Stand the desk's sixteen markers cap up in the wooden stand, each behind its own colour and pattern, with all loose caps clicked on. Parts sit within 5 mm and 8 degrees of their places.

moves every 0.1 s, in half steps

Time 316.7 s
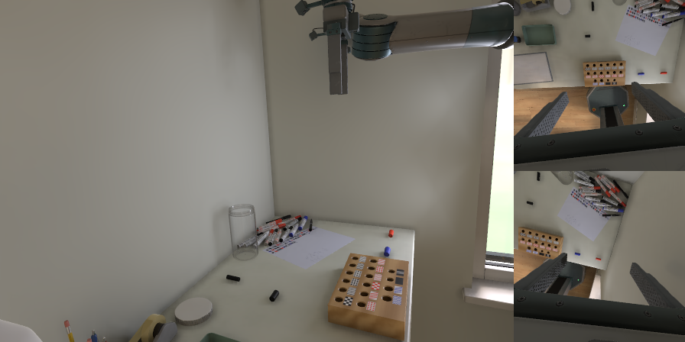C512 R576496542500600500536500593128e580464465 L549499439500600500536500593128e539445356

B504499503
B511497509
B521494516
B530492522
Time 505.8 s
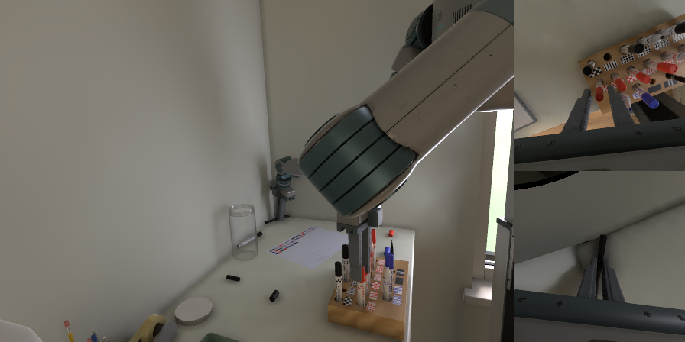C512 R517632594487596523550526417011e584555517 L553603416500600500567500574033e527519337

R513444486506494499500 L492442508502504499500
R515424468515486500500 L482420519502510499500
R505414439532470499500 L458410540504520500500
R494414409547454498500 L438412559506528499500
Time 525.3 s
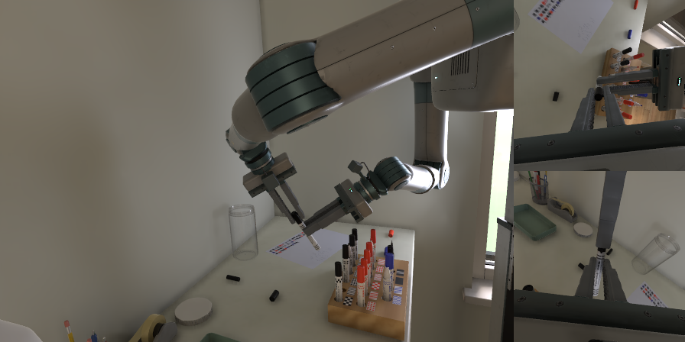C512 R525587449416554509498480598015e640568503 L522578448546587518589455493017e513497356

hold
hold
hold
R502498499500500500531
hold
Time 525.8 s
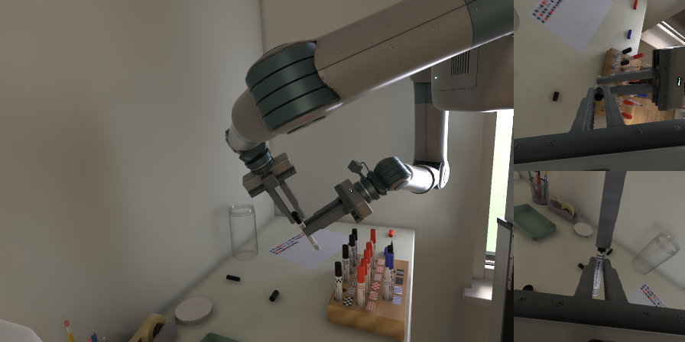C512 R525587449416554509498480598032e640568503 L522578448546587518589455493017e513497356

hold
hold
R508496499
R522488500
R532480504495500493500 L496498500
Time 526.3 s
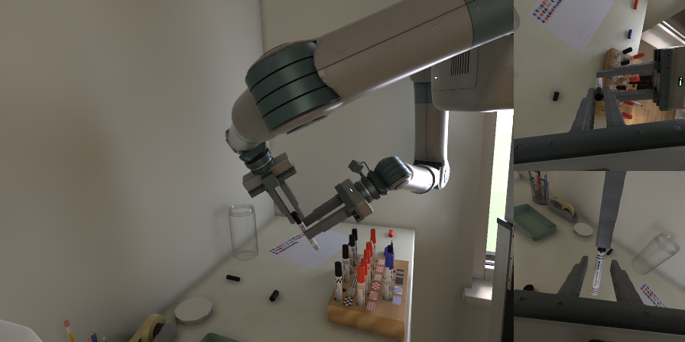C512 R526587449416554509498480598046e641567503 L522578448545587518589455493017e513497356

R536474517486504482500 L482494499
R526476537476506469500 L472488497496490502500
R506486556464510452500 L472482490493472503500
R484496565459512444500e409502532 L483478486484452504500e490460467
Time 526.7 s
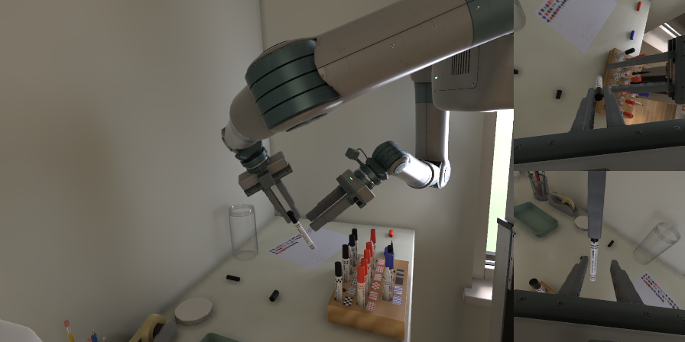C512 R530584454424565505499491600046e640567505 L518577447544588519589455497017e512496356

R461500558457514444500 L507476482478432505500e489448455
R445502545462516451500 L532474478474418505500e490440450
R430502530469518457500 L549474477472410505500e492442451
R417504516474520463500 L556474474472406505500
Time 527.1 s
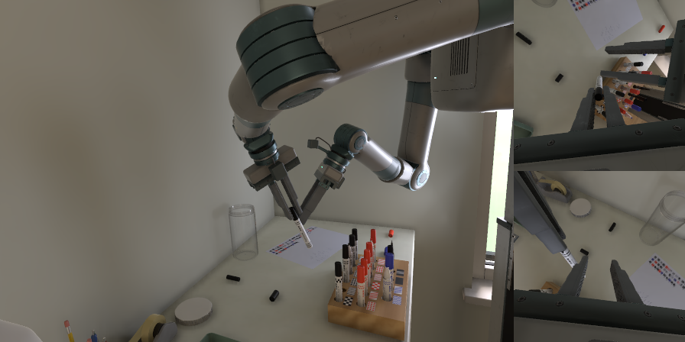C512 R523585462445583495508511599046e623567507 L520574444533592523584461537017e511488348

R405504508478522468500 L560474472472406505500
R399506502480524469500 L560474472472406505500e500482478
R394506502481526471500 L560474472472406505500e508526483
R395508503484526472500 L560476472472404505500e521576487
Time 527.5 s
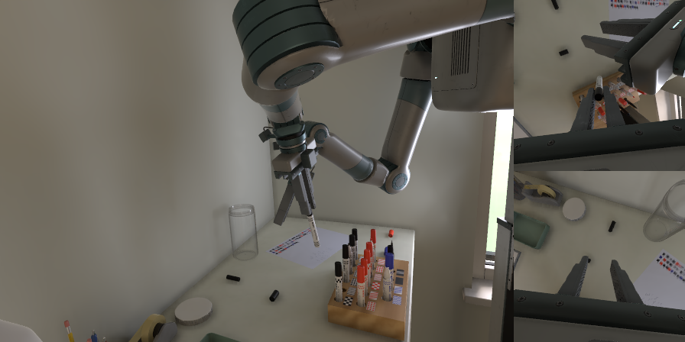C512 R507586463459591490522520595046e603566499 L529570440518596521556472578017e510484344

R396518505484524472500 L563474469470400506500e529608501
R397530509486522471500 L564474466468396507500e525596522
R405556517489516474500 L566478466468394507500
R412582524494512475500 L564490466469396509500
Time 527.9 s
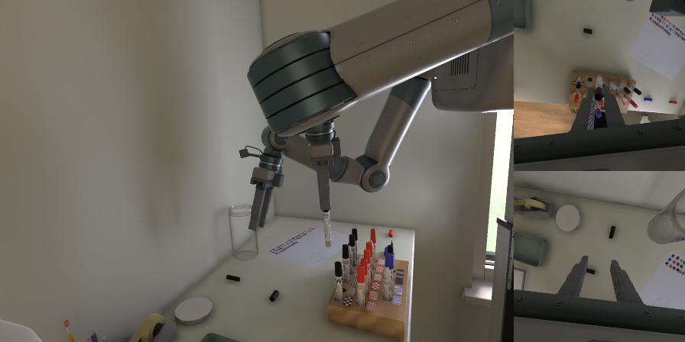C512 R491590464473595487537523590046e584561493 L539566435506599511507488599017e514498346

R421606534499508477500 L552524474475418506500
R426618536503506477500 L538562482483442505500
R431620536504504479500 L521594489490468502500
R436618534505502481500 L510612493e530564498
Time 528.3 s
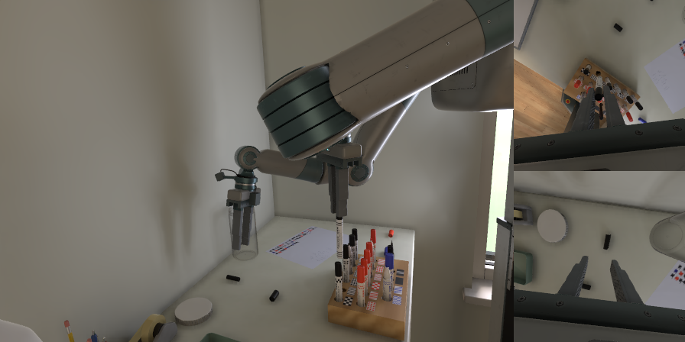C512 R478607469486598487543518588046e571554492 L546573432501600501471499596017e517507352

R446602532504502483500 L505606496
R459582526503502488500 L504588498
R473552518 L504558500
R488528512 L504532500
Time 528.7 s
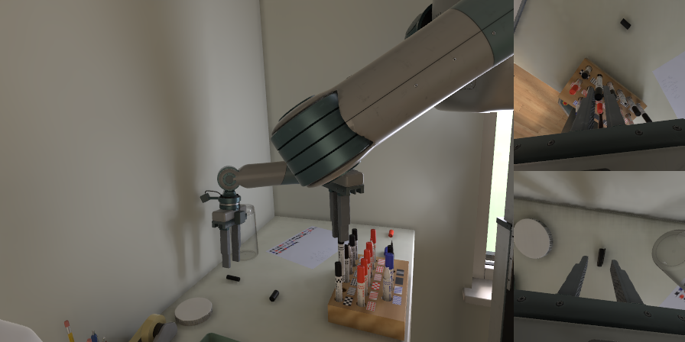C512 R470622473494599489545513588046e559546490 L546588431501600500468500595017e521514351

R496510506502500499500
L502502499
hold
hold
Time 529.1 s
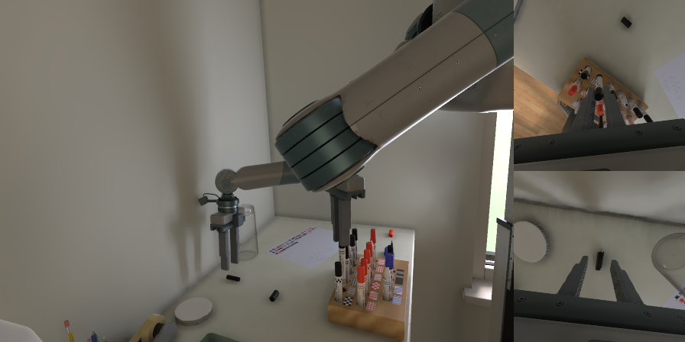C512 R470623474495599489546512588046e558545490 L546590431500600500468500595017e521516351

R502506499500500500477 L500502500
R502514499 L502506499
R501524497500498500500 L502512499
R500528496 L502516499
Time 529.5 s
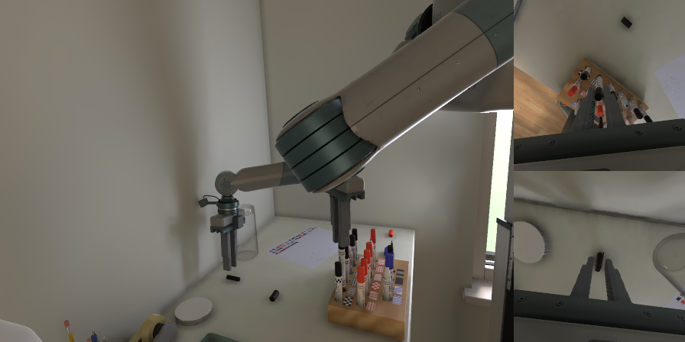C512 R470625474495599489545512588023e557544489 L546591431500600500468500595017e522516351

R500530496 L502522499
R500528496 L502528499
R500526496 L504542498
R500522496 L502554499e513520501
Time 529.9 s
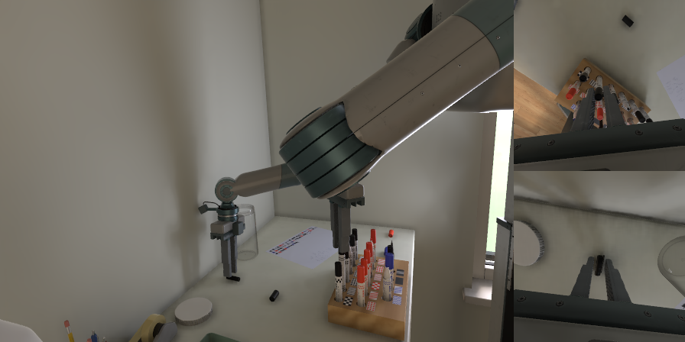C512 R469630473495599489545512589023e555543488 L546595431500600500468500595017e523518350

R501520497 L502556499
R502514499 L503548501
R502508499 L503530501
L503516501
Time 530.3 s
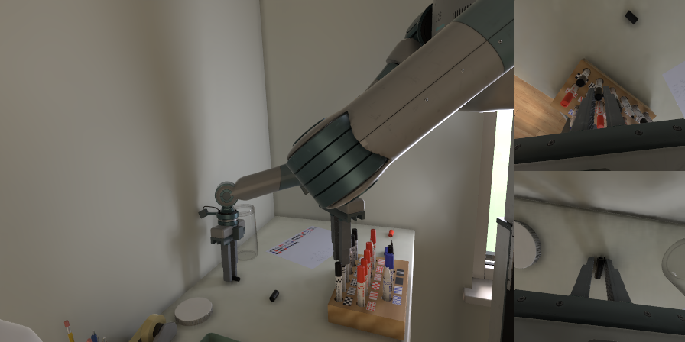C512 R469633473495599489545512589023e554542487 L546603431501600500468500595017e525521350

hold
R503498501 L502502499
hold
hold
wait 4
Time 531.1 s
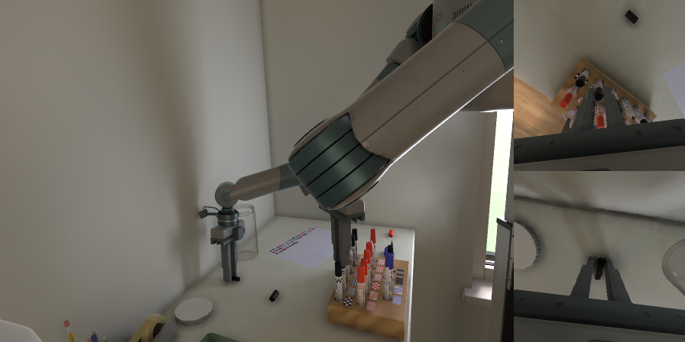C512 R469633473495599489545512589023e554541487 L546603431500600500468500595017e525522351

L502498499
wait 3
R504496500501500502485 L503498501500500500515
hold
hold
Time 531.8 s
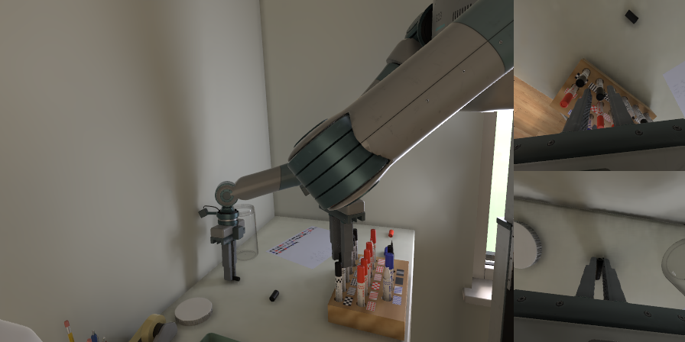C512 R469633473495599489545512589013e555542487 L546603431500600500468500595032e525522350

hold
R503494501 L500494500
R503480501500500500495 L499480498
R504456498496500500500 L491458499501502506500
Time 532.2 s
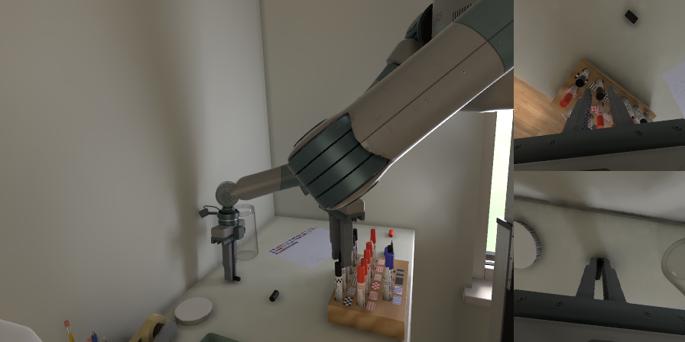C512 R469633473495599490545512589013e555542487 L546602431501600500468500595032e525521350

R504422490486500502500 L471436499503504518500
R503396472472502505500 L444422500506508534500
R502380449453504507500 L405424501508514555500e469446494
R504374429437504510500 L374428501511518571500e472446490
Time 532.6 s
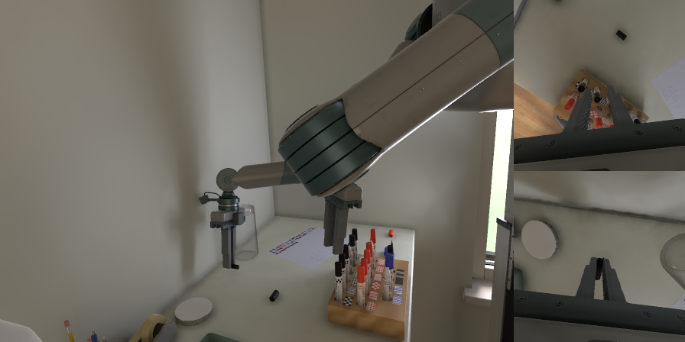C512 R469620470492597478545523586013e560546490 L539592431486599503472493596032e522516350

R502370417425506512500 L356434503513522581500e476452484
R502370408417506514500 L347432504515522587500e484460477
R501366404413506515500 L347430504516524589500e488466472
R502362402409506515500 L348426506517524591500e493472468
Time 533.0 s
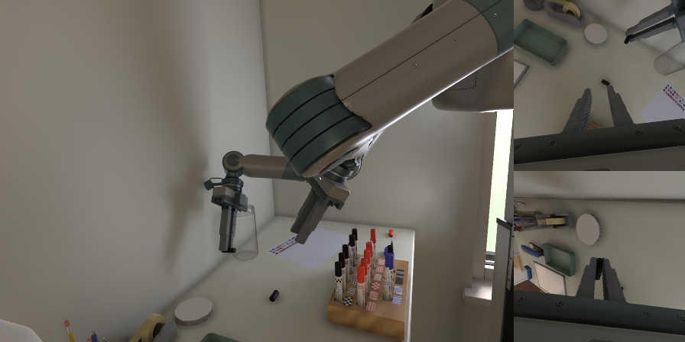C512 R469600457485580442545558568013e565550490 L515582432446583514490477597032e519509347

R500352398405508517500 L352424504517524591500e497478467
R501358404407508516500 L357426506515522587500e499484468
R499376422421506514500 L365436510513520577500e500488474
R501408445441504510500 L377454513511516563500e500492485
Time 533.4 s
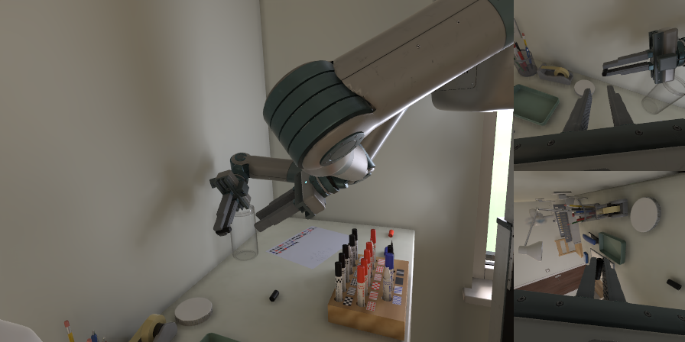C512 R469579442477544413541585532013e568553482 L493572433418550528514470594032e518506342

R500446470 L389480519507512543500e498496501
L406502525e495496513
R502488495492500501500 L428512524e495498519
R502494499 L451512519e496498517
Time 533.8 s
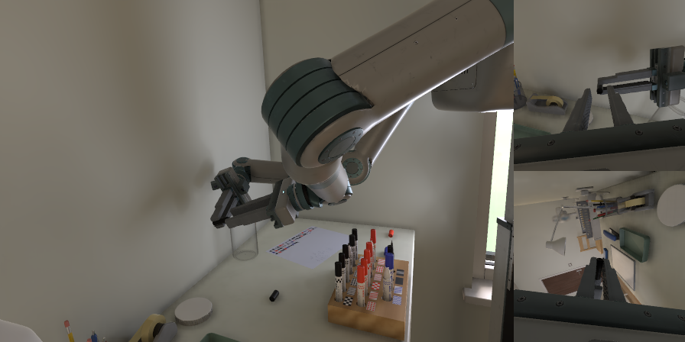C512 R469573438476530408539590518013e568553479 L477570436412533534524471593032e518505343

L472506510501500502500e498500510
hold
hold
hold
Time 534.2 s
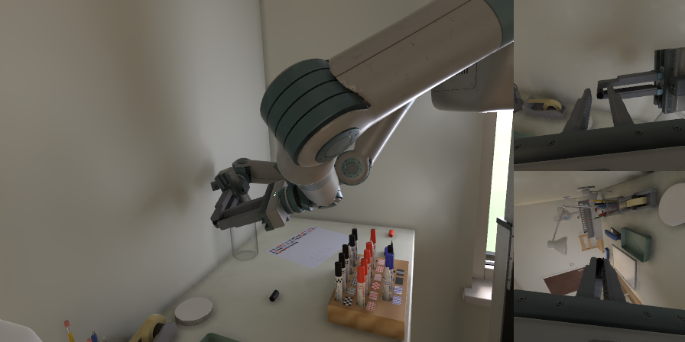C512 R469573438476528407539590517013e568553479 L473571437411532534525471592032e517505344

L503498501
hold
hold
hold
L505498502
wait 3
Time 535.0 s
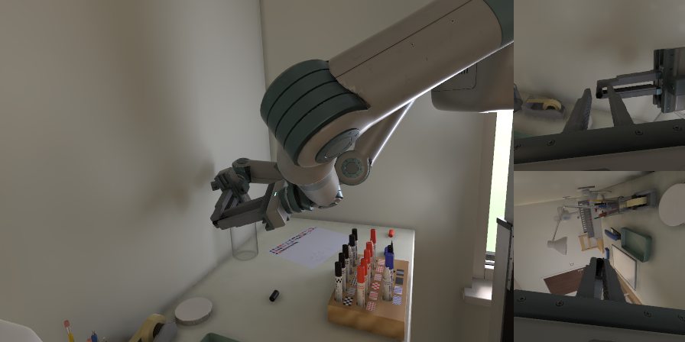C512 R469573438476529407539590518013e568553479 L473571438411532534525471592032e517505344

L503498501500500500468
hold
hold
hold
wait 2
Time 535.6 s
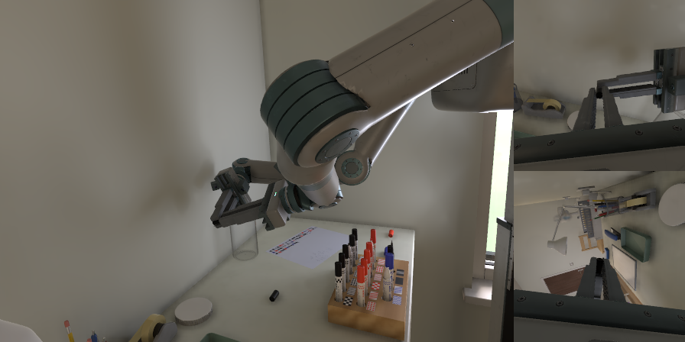C512 R469573438476529407539590518013e568553479 L473571438411532534524471592013e517505344

R502498499500500500533
hold
L502498499
hold
R505496507 L507498495
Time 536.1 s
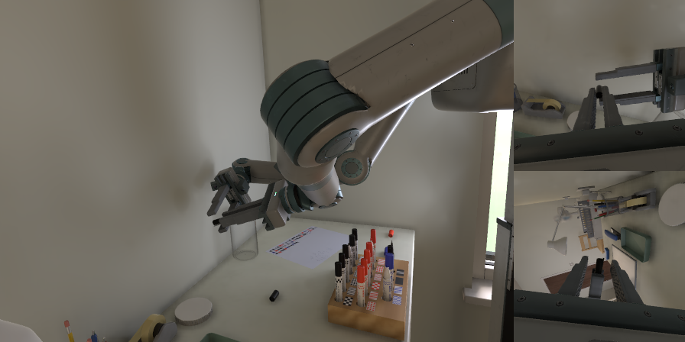C512 R469573438476529407539590518046e568553479 L473571438412532534525471592013e517505344

R511492521 L519494490497500499500
R524492540503504497500 L541494485496502495500e501494487
R550500561506508489500 L570496486491504489500e500490485
R580516575510516476500 L596502490488506481500e497488493
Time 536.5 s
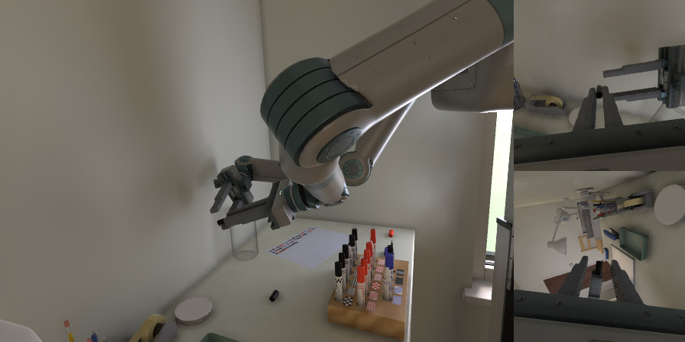C512 R471572443475530408541589518046e571554481 L478571436413535534525472593013e517505342

R611536577516524465500 L614508502483510475500e493488505
R632552574519530457500 L625514512480512469500e491488519
R646564573521534452500 L628516520477512466500e487488531
R651570573522534449500e641548520 L630518521475512463500e489490540
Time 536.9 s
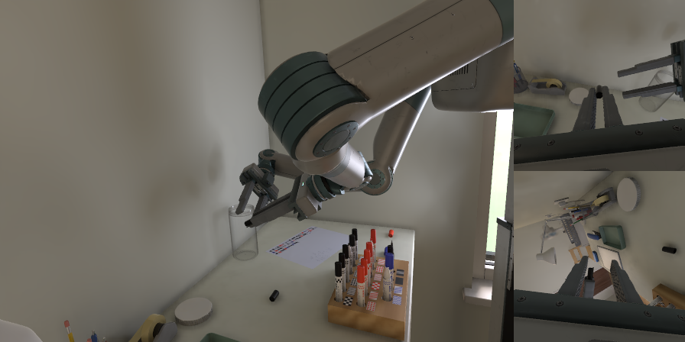C512 R489579455469544416561577518046e589563481 L496573437421550535526477594013e516503344

R654572571523534447500e641540531 L630520519475512463500e487492547
R654572571523536447500e647532555 L630520519475514463500e490494552
R655572569524538449500e648524546 L630518519475514463500e491496556
R656574566527540452500e646516527 L630516519475514463500e494500561
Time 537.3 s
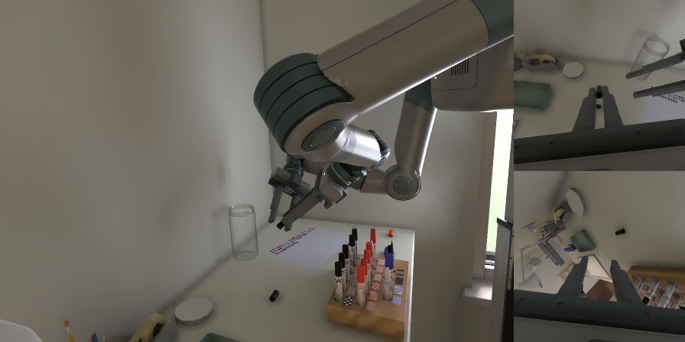C512 R513590466469563429583555512046e612569487 L515576440435569532529484594013e515503352

R657576564529542455500e641508499 L632516518475514463500e496504567
R658578561533544455500 L633516517475514463500e499508570
R658578559534544457500 L633516515475514463500e502510571
R658578561536546457500 L633514515475512463500e505514574
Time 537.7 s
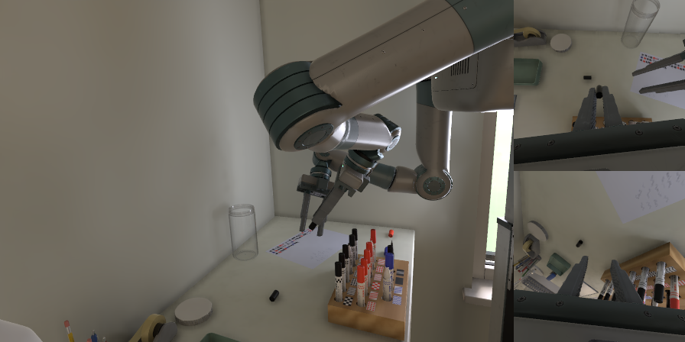C512 R537603476472580448595532498046e634570486 L535578443452584526533490594013e515504363

R661576562537546458500 L633514515475512463500e510516574
R661572562537544458500 L633514515475512463500e514520574
R662564559535542459500 L633514515475514463500e516522574
R659554558532538458500 L633512515476514464500e519524575
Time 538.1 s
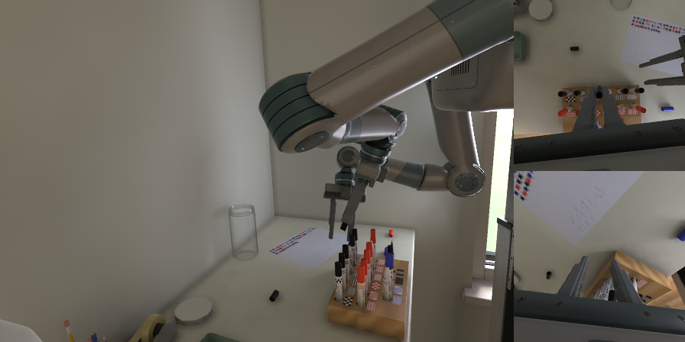C512 R561614485481593470597513479046e654567479 L556581445471594516538495592013e517507374

R659542556528534460500 L632512514478514464500e524528572
R658532555527530460500 L630512514478512464500e529532568
R655526552525528461500 L622518511479512466500e532536560
R646520547522526465500 L604526510481510471500e532536549
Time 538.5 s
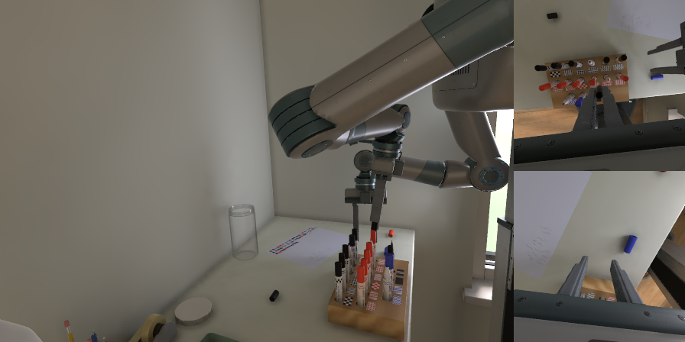C512 R586621494498599486593497463046e667562475 L575583448490599506544499590013e521512386

R620516536518520471500 L577532507487508479500
R587510526513516479500 L547532504492504486500
R552506515
hold
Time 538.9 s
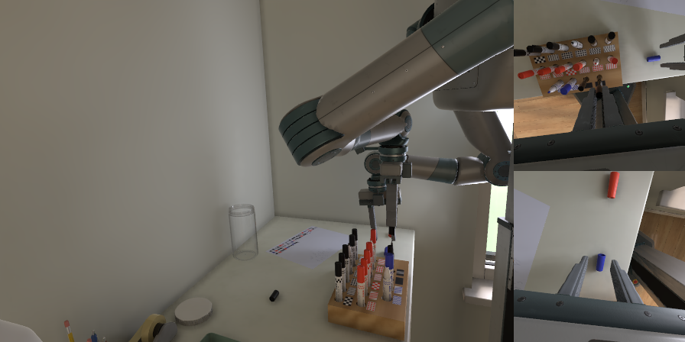C512 R601623499509599493588489453046e674559473 L585588449500600500547500588013e525516390

L503504497
hold
hold
hold
hold
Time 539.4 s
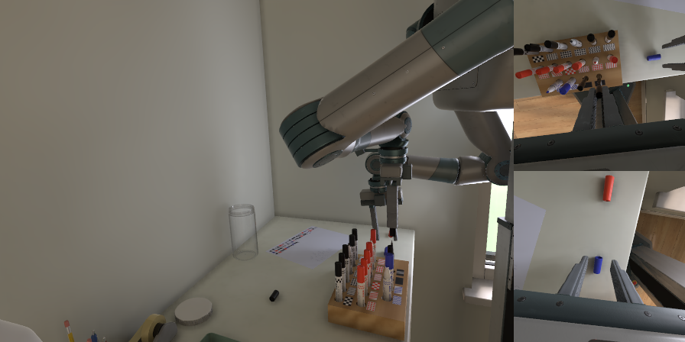C512 R603623500510599494587488453046e675558473 L585589449501600500547500588013e525517390

hold
R498498496
R498500496 L500498496
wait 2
R501498497
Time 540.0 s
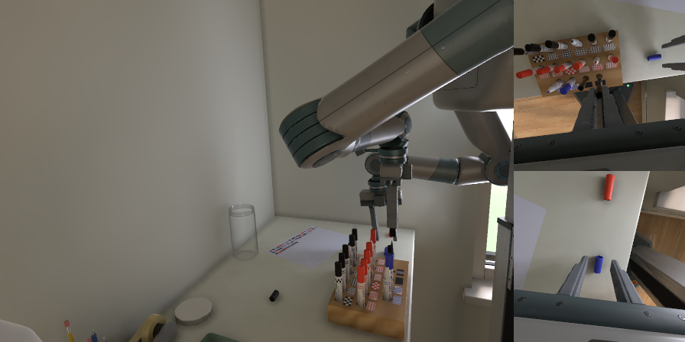C512 R602623499510599494587488453046e674558473 L585588448501600500547500588013e525517389

hold
hold
R501506497500500500482 L500504500
R503514497 L500510500
R503524497 L500524500
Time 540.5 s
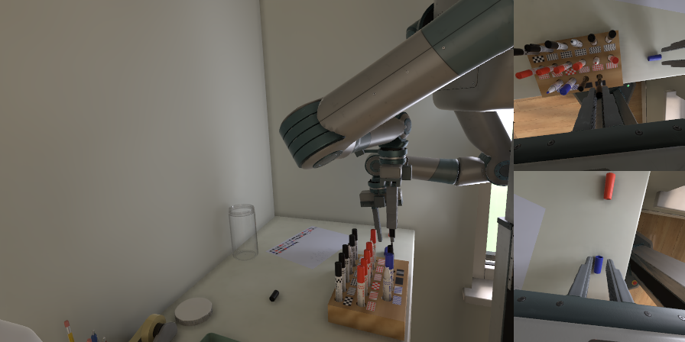C512 R602624499510599494587488453028e674558472 L585589449501600500547500588013e525517389

R503530497 L502536499
R504532498 L501542497
R506530498 L500542496
R506528498 L499536494
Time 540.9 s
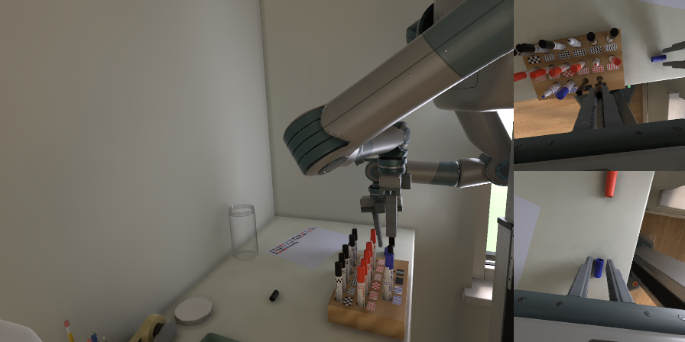C512 R603629499511599494587488453028e674558472 L585596448501600500547500588013e526520388

R506524498 L501528493
R503520497 L500520496
R503516497 L501516497
L503510503
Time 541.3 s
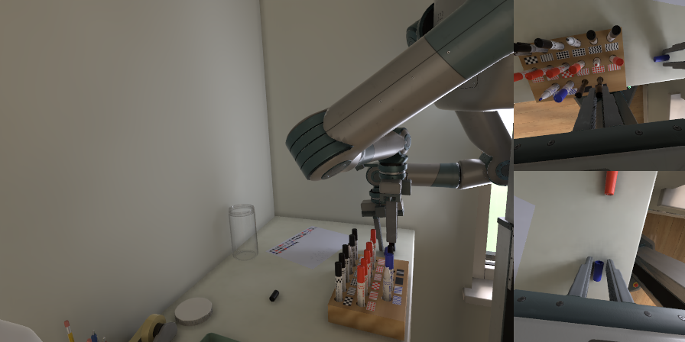C512 R603633499511599494587488453028e674558471 L585599448501600500547500588013e527522387

L508510508
L509510511
R500500500 L509510511
hold
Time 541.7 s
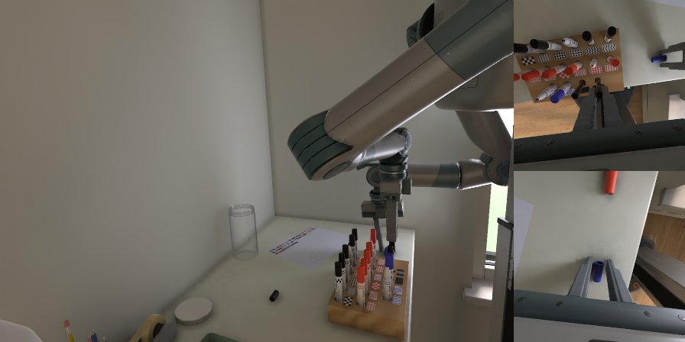C512 R603633499510599494587488453028e674558471 L585599450500600500547500588013e528522388

Le501500508
L500506496
L498504490
L496506486
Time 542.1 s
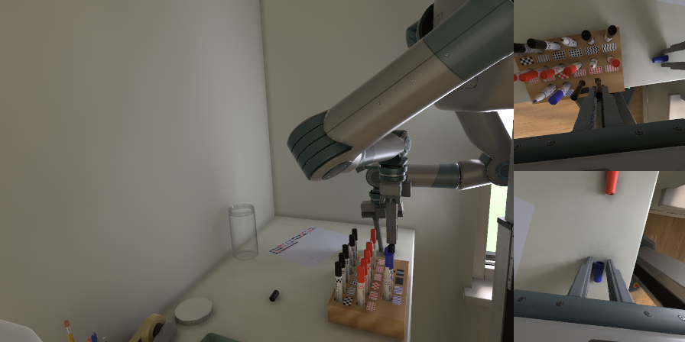C512 R603633499510599494587488453028e674558471 L585601450500600500547500588013e528522389

L497508488
L499506492
hold
hold
hold
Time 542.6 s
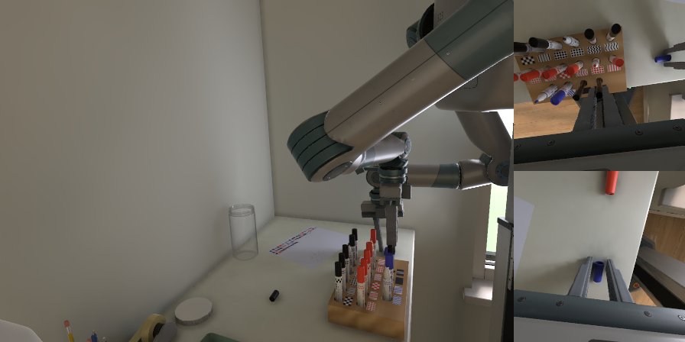C512 R603633499510599494587488453028e674558471 L585601449501600500547500588013e528522387

L502510499
L502518499
L501522497
L501524497
hold
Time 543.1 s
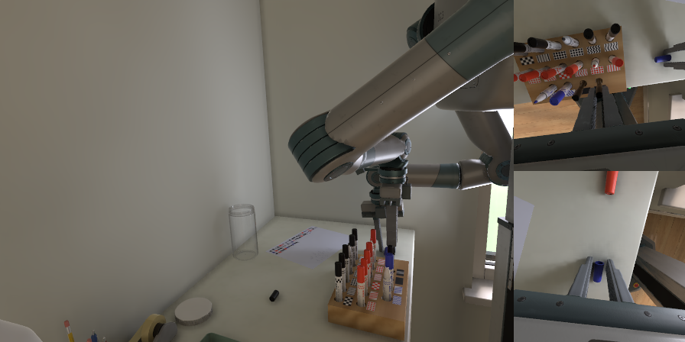C512 R603633499510599494587488453028e674558471 L585602449500600500547500588013e528523387

hold
L498516496
L500508496
L501506497
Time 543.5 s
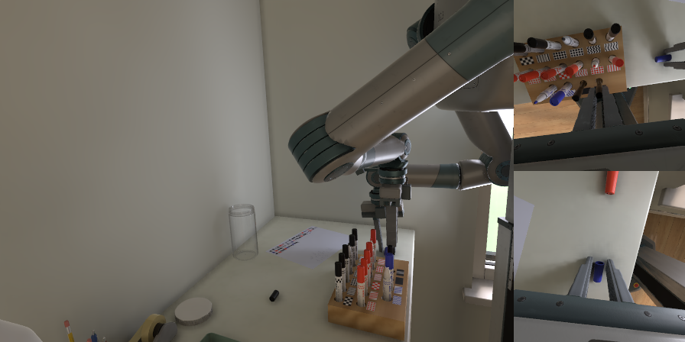C512 R603633499510599494587488453028e674558471 L585602449501600500547500588013e528523387

L501506497
hold
hold
L502498499
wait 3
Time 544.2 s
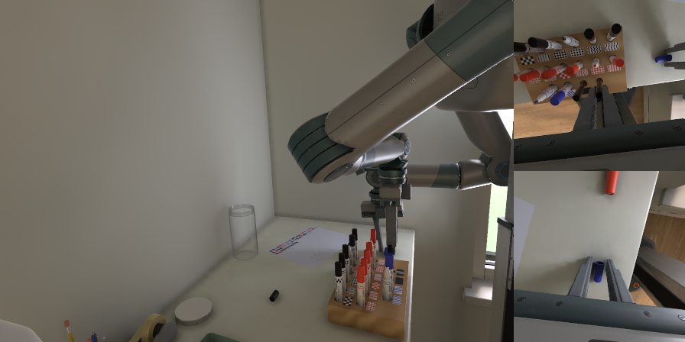C512 R603633499510599494587488453028e674558471 L585602449501600500547500588013e528523387

R502498499500500500483 L502500499500500500522
hold
hold
hold
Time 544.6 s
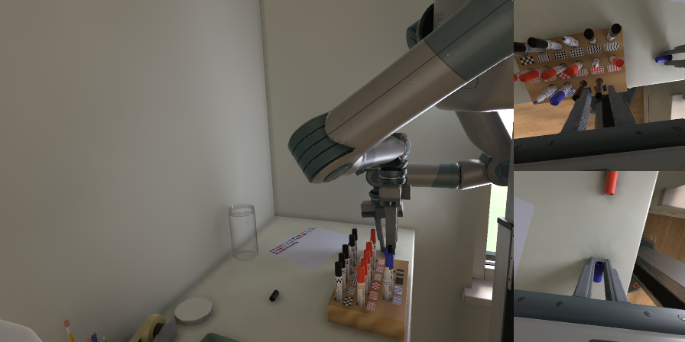C512 R603633499511599494587488453018e674558471 L585602449501600499547500588035e528523387

R502494499 L502494499
R500478500 L502480499
R493456499499500503504 L494460502503500503500
R476428495493498509500 L482436514507502506500
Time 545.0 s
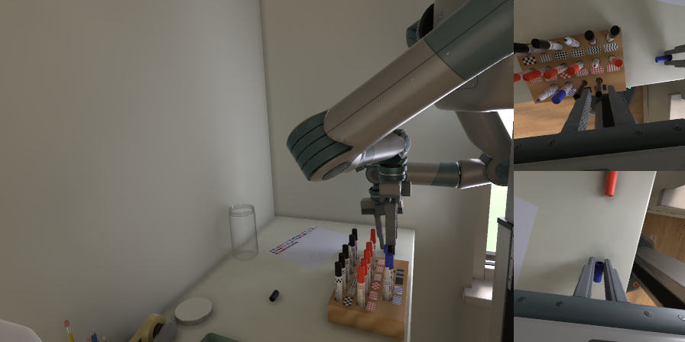C512 R603630499510599494587488453018e675558471 L585599449500600500547500588035e528522387

R452406490483494520500 L462420529513502510500
R419394482468490537500e482512525 L440414547521504515500e463440505
R392392476457488551500e474516537 L423416559528504521500e461434499
R372394470449486563500e482514564 L412418568532506523500
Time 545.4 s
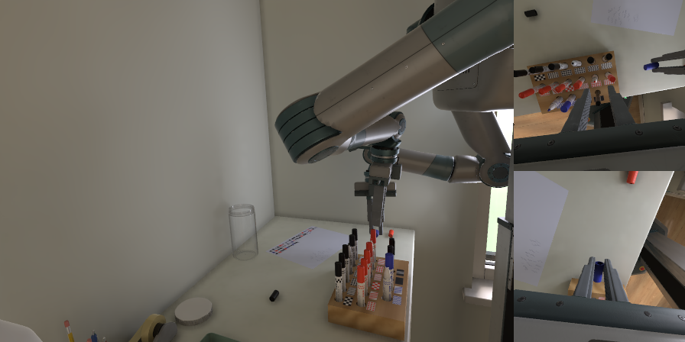C512 R590614497492597478591498458018e672560474 L575586456492599511549494587035e523514388

R361396465445484569500e478514570 L409420571532506525500
R359396464442482573500 L408420574532506525500
R354394464439482576500 L407420572532506525500
R351390466436482579500 L407418572534504525500
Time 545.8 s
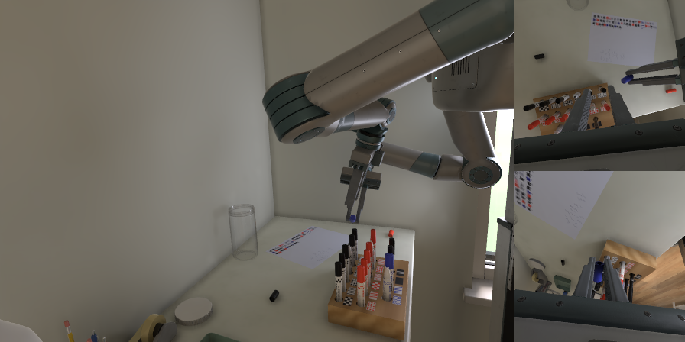C512 R568599491462577448591521464018e667562484 L561574468480594528553486584035e518505387

R349386466434484580500 L408424570532504523500e477452482
R354384469436484579500e395532510 L416440568528504521500e482464484
R372394474442486573500e392528502 L427468564523504518500e490478491
R405416482456490556500 L442508557
